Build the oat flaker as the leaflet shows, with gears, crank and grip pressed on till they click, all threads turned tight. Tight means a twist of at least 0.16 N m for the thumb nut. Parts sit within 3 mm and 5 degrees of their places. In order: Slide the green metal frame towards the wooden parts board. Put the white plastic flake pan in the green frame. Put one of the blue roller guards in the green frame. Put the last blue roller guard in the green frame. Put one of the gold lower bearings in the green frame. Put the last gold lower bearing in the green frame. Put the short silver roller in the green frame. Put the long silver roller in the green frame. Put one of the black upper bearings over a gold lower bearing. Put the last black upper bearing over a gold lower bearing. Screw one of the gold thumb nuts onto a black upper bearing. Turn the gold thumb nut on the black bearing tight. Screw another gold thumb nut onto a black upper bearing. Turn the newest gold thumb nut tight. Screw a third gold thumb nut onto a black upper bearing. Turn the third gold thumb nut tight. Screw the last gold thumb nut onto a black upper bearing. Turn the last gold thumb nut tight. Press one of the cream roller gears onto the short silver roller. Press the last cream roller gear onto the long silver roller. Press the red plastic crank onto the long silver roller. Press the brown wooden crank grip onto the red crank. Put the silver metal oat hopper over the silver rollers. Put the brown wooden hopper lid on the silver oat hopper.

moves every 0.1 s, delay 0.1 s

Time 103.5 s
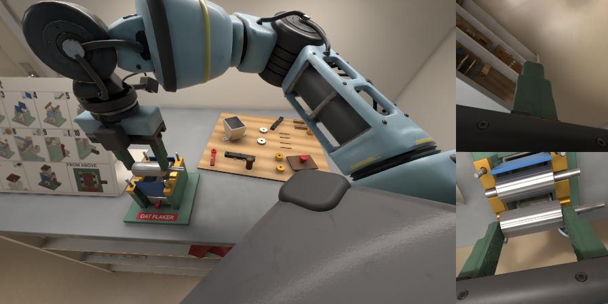C544 R461562303500600500600500495064e531515334 L394536216500600500411500455000e392518147 E458544

R501513500
R501510500e501502501
R500509500e500500500
R500507499
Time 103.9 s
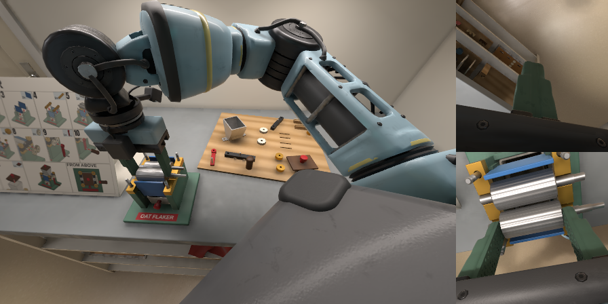C544 R461567304500600500600500495064e531517335 L394536216500600500411500455000e392518147 E458544

R500504499
R500501500
hold
hold
R500501500500500500510
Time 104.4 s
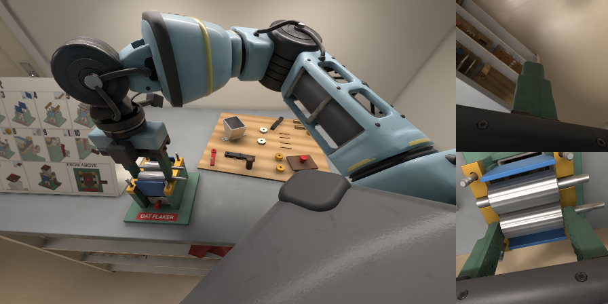C544 R461570303500600500600500495064e531518335 L394536216500600500411500455000e392518147 E458544

hold
hold
hold
hold
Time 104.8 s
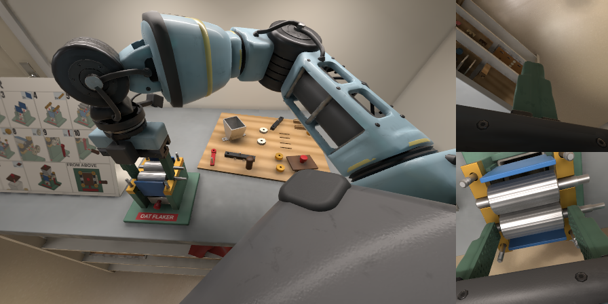C544 R461570304500600500600500495074e531518335 L394536216500600500411500455000e392518147 E458544

hold
R501490501
R504481504500501500500
R514479514500506500500
R526485524500513500536
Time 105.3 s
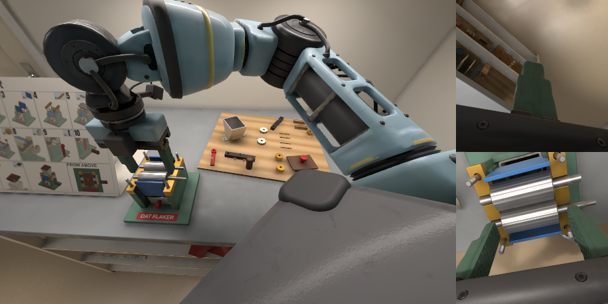C544 R463565305500600500600500494074e532516335 L394536216500600500411500455000e392518147 E458544

R536494533500519500500
R542502539500523500500
R544506541500526500500
R544507541500528499500e550508505
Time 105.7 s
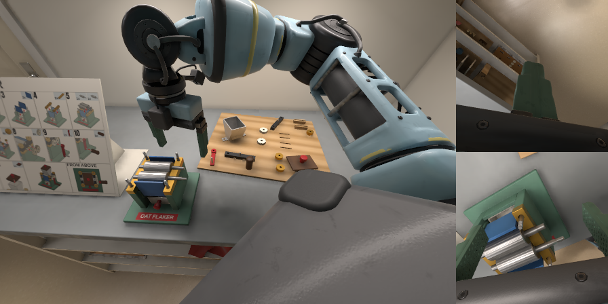C544 R479563320500600500593500464109e550517340 L394536216500600500411500455000e392518147 E458544

R544507540500530499500e549507501
R544506540500531500500e548509498
R544506541500532500500
R544507541500533499500
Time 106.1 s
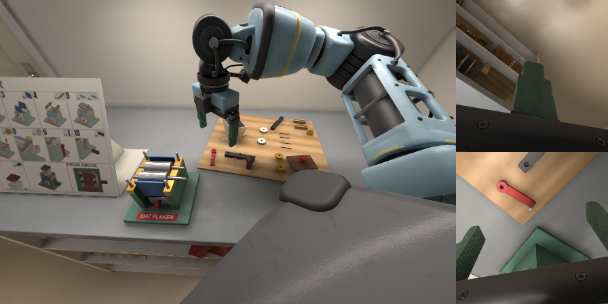C544 R498566338499600499567500426110e572521340 L394536216500600500411500455000e392517147 E458544

R544507540501534499500
R544507540501534499500
R544507540500533500500
R544507540500532500500e527509490
